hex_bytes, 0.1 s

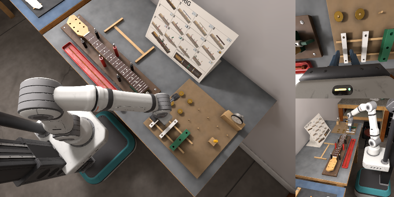R 38 848 178, 0 100 0, 70 0 -72, 31. Camera 891, -2 95 31, 100 2 0

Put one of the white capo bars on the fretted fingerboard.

800800800800800800B70
